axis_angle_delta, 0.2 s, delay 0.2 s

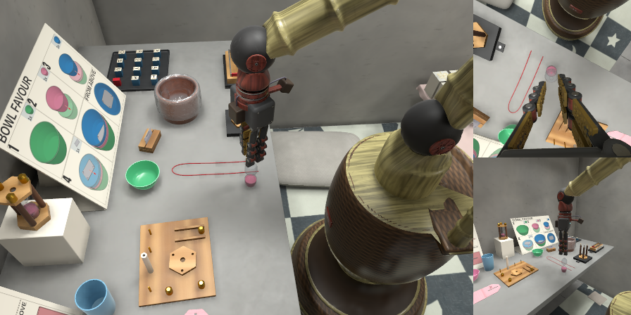R 447 5 133, 0 0 -100, -47 88 0, 23. Camera 520 569 801, -5 -64 -77, -100 8 0

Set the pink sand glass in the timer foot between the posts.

position: 0.2 -0.2 -2.4; rotation: 0.59 -0.11 -0.80 0.1
